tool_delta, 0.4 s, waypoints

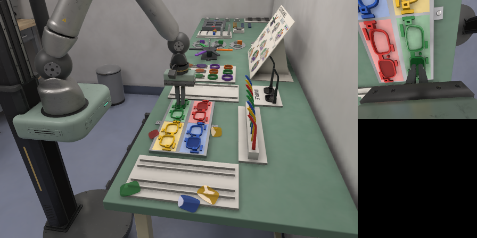R -7 491 951, 1 100 0, -98 1 19, 7. Camera 522, -1 51 86, 100 3 0

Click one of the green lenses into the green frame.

R500501512500500500502
